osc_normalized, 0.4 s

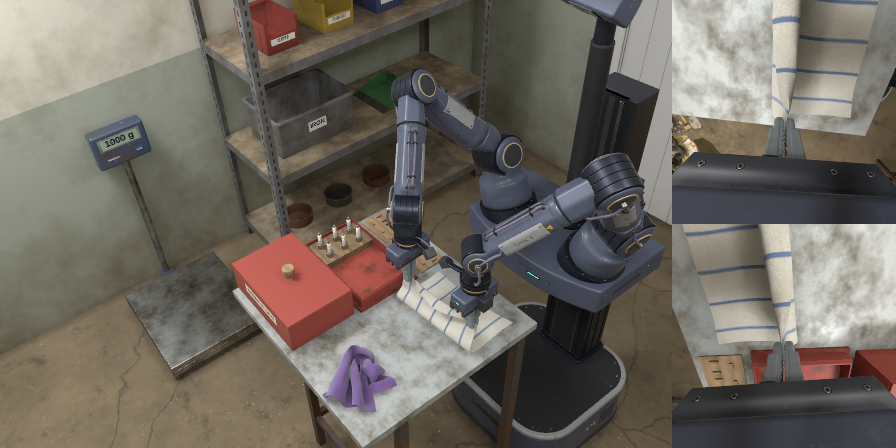R 461 -113 93, 0 0 -100, 100 5 0, 2. L 445 106 96, 0 0 -100, -100 -5 0, 2. Base. Camera 1198 813 1301, -38 -66 -65, -82 57 -9

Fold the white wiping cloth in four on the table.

[-0.369, -0.022, -0.181, 0.001, 0.003, 0.032, 1.00, -0.384, -0.027, -0.192, 0.003, 0.003, 0.044, 1.00, 0.000, 0.000, 0.000]
